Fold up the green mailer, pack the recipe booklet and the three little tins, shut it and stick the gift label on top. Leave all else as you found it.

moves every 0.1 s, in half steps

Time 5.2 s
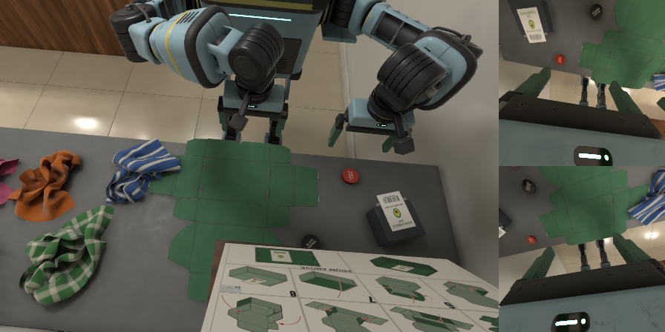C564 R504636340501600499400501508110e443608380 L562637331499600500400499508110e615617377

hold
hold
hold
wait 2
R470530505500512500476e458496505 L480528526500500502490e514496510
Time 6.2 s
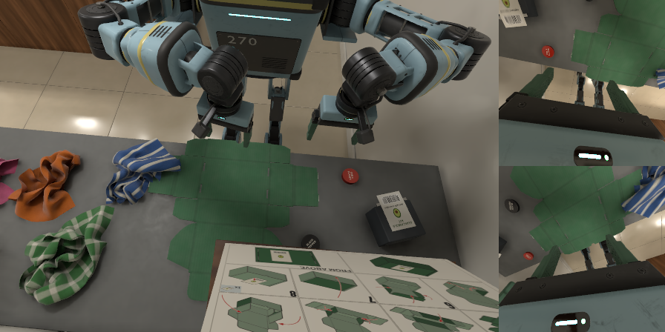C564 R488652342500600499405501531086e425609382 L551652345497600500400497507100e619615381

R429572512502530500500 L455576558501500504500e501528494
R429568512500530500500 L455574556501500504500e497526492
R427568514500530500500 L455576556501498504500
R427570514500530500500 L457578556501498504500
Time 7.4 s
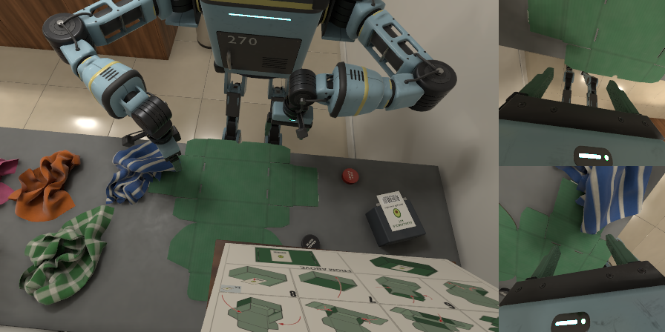C564 R443698353500600500446500584086e387633402 L530692372491600500401491505100e612635374

R455552524500526500500
R474530512500516500500
hold
R500500500
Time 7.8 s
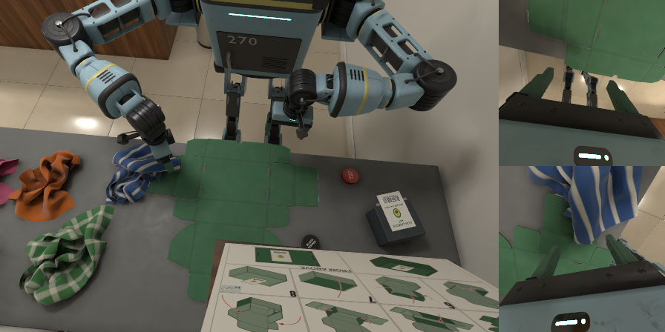C564 R438704355500600500455500589086e383636407 L530692372491600500401491506100e612635374

hold
R500504500500500500497
R504532501
R509564503500500500495
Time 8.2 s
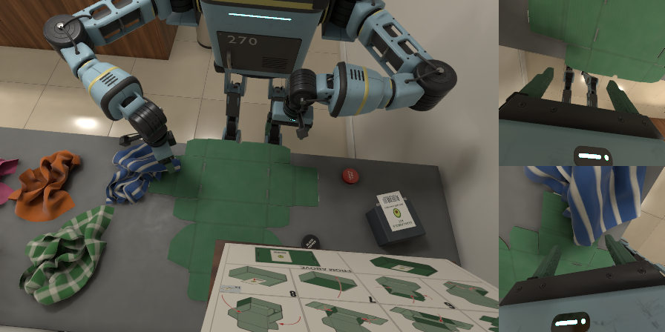C564 R439708355500600500455500589080e383638407 L530692372491600500401491506100e612635374

R509578503
R509574503e512526488
R505556503 L500500500
R500536502
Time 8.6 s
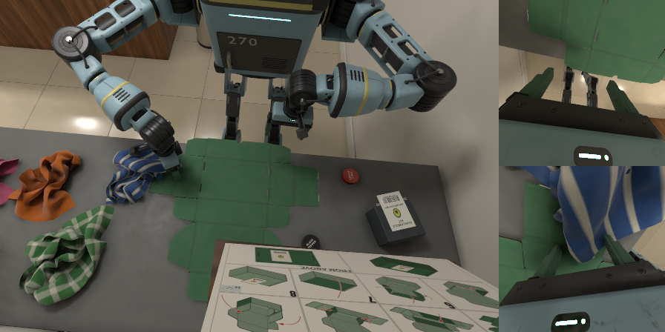C564 R440722356500600500455500589080e385644404 L530692372491600500401491506100e612635374

R500516500
R500514500500500500460
R500514500502500500460
R498514500502500500460
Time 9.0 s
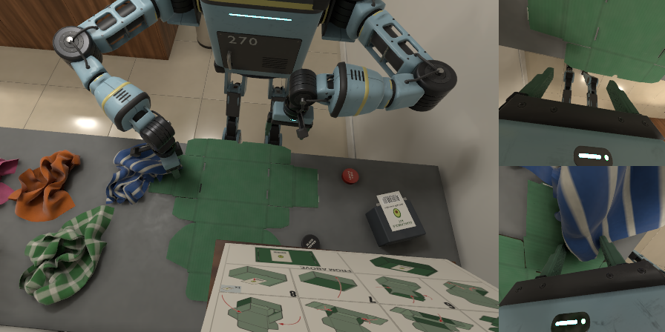C564 R440722355500600500455501589057e386644404 L530692372491600500401491506100e612635374

R497514505502500500460
R497512505500500502460
R496514503500500502490
R496514503502500500490
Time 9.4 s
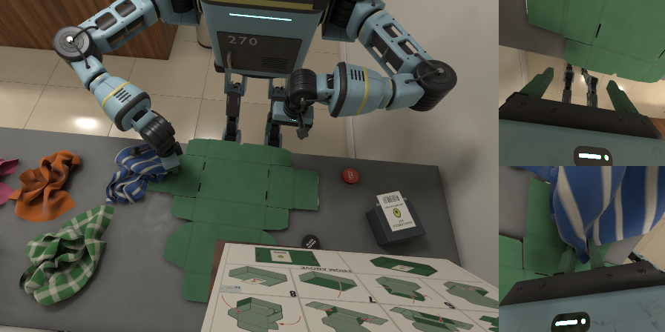C564 R440722355500600500455501589025e386644404 L530692372491600500401491506100e612635374

R497514505502500500490
R497514505500500502490
R499514504500502502491
R499514504500502500491
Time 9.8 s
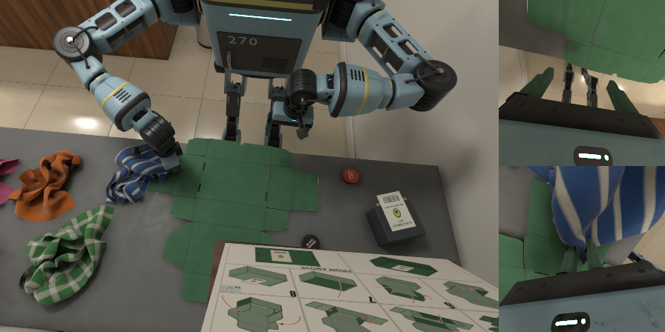C564 R440722355500600500455500589017e386644404 L530692372491600500401491506100e612635374

R498514502500500500491
R496512503502500500491
R491504506502500500492
R482498511
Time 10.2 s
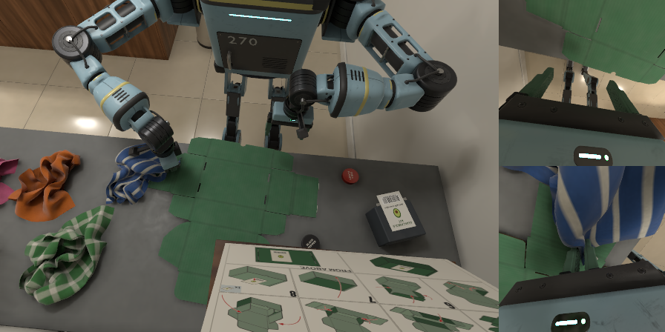C564 R439722356500600500455500589010e385644405 L530692372491600500401491506100e612635374

R467494520500500500495
R449492525500500500495
R444496528
R447502525
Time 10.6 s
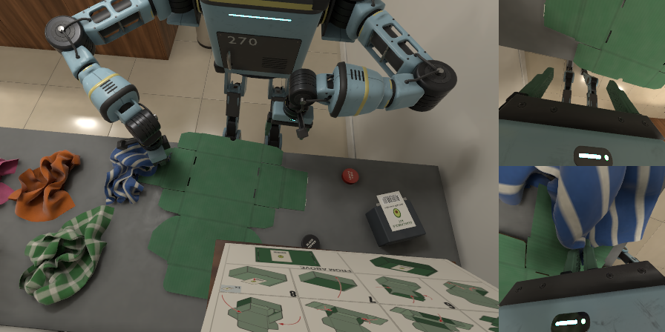C564 R429721361500600500455500589008e379643413 L530692372491600500401491506100e612635374

R468504515
R489502506
hold
hold
hold
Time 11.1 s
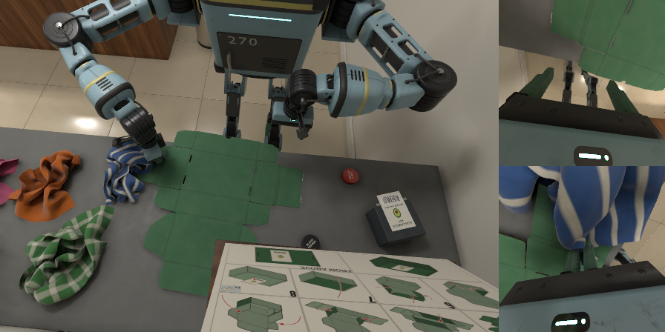C564 R426721362500600500455500589008e377643416 L530692372491600500401491506100e612635374

hold
R500490500 L466522481500502498500
R500480500 L433542462499504496500
R498476498 L417552455501506494500e405520465
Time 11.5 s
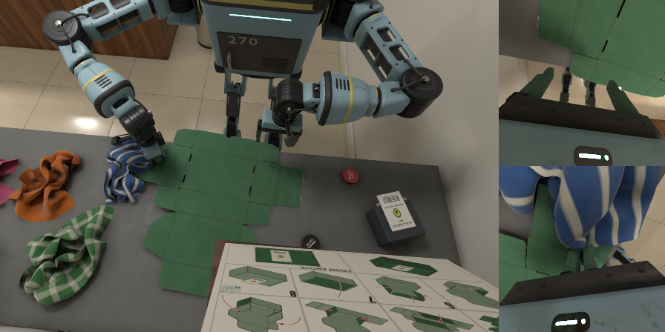C564 R426718362500600500455500589008e376642416 L521698367494600501400493508100e605638370

R498476498 L417550455499506494500
R500484500 L418550457497506494500
L420552459499506494500
L422554456499506494500
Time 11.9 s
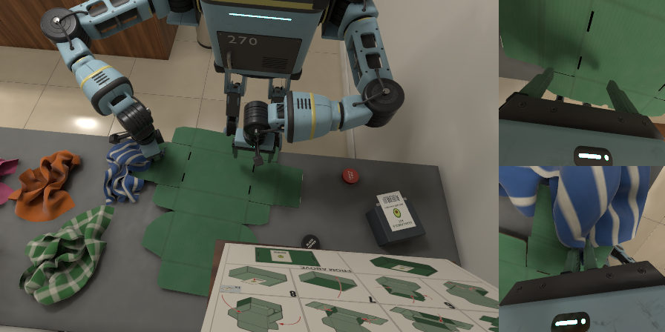C564 R426716362500600500455500589008e376640417 L504709357499600501401499512100e584643366

L428560459499506496500
L455562475
R502498500 L482560491e474528504
L498550498
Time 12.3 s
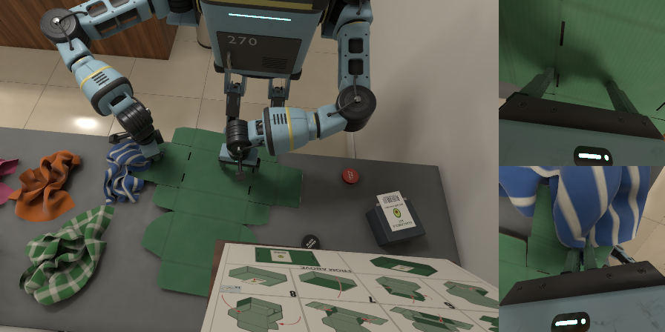C564 R426716362500600500455500589008e376641417 L496721353500600501401500514100e570650366

L500536500
L500520500
L502512500
hold
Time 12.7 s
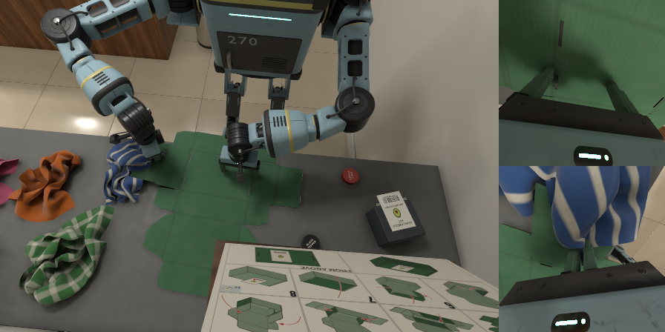C564 R426716362500600500455500589007e376641417 L495724353499600500401499514100e570652366

hold
hold
L515508495
L529508493499498496500
L545510489
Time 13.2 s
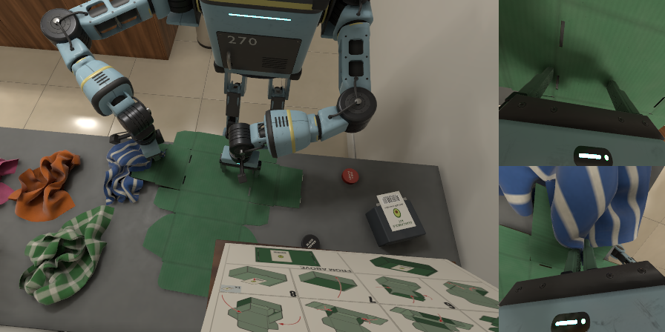C564 R426716362500600500455500589006e376641417 L497724352498600500401498514101e572652366

L556510485
R496498501500500502490 L564510483501496494500
L566510483e545492501
L566510483
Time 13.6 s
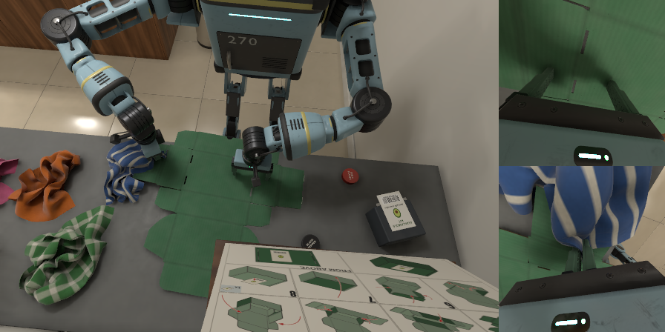C564 R427716362500600500455500589005e376641417 L507724350497600500401497513101e582651366

L566510483499496494500
L562510484
L558510484501496494500
L550510486501496494500
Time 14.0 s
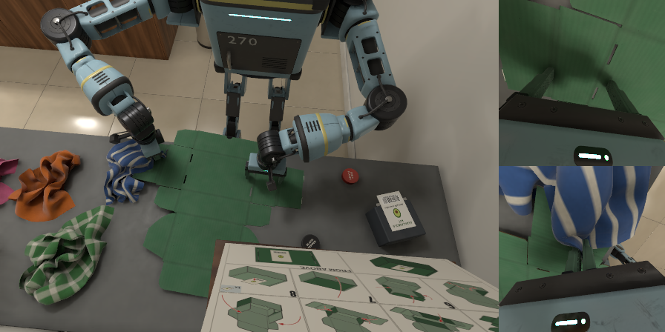C564 R426716362500600500455500589005e376641417 L518724347498600500401498511100e591650368

L543510489
L529508493
L518508497
hold
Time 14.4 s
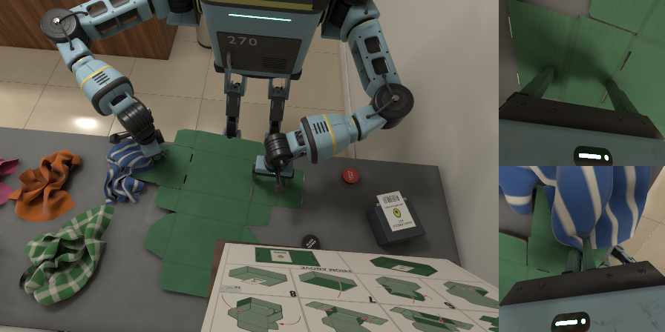C564 R426716362500600500455500589005e376641417 L522724345499600500401499511099e594650368

hold
hold
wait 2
R513510494 L524506496
R528520487 L541504491500498498500
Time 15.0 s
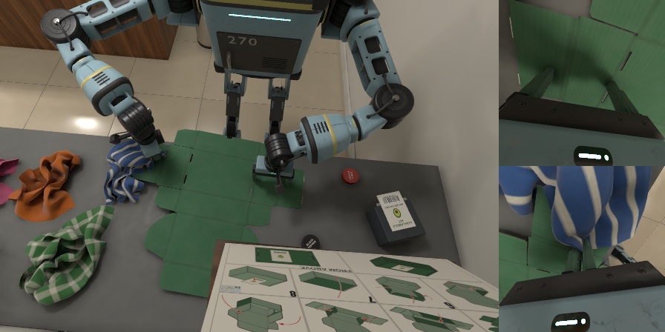C564 R427716362500600500455500589005e377641416 L523724345499600500401499511101e595650369

R544522483500498500500e526506463 L553504489500496498500e536490510
R552518481 L557504489
R558510480 L561504488
R560506480500498500500 L561504488502498498500
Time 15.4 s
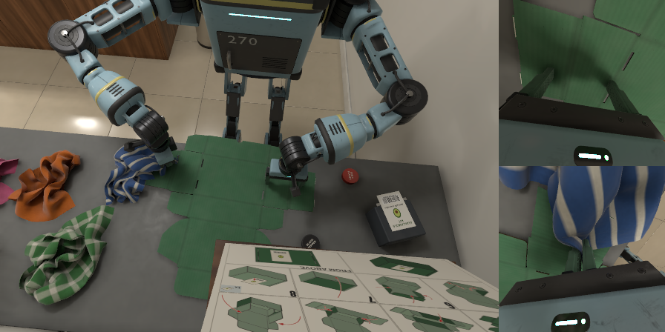C564 R437720358500600500454500589005e383643407 L535724343499600500400499509100e604648371

R557502478500496500500 L561504486
R553502479 L557504487500496498500
R546502482 L549504490
R538502486498498498500 L539504493
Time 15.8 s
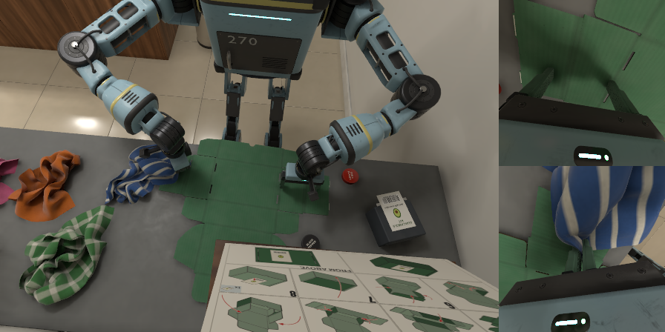C564 R449720354500600501453499588005e391644399 L546724340499600500400499507100e612647375

R523502492 L524504496
L510504498
hold
hold
